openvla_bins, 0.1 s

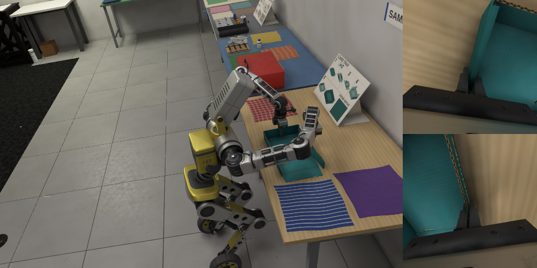R 589 57 1746, 11 80 60, 99 -16 3, 2. L 468 -6 1873, 15 79 59, 13 58 -80, 9. Base. Camera 2006, -15 -79 -59

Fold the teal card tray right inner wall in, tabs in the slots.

128 128 128 128 128 128 0 128 129 129 128 128 128 17 128 128 128
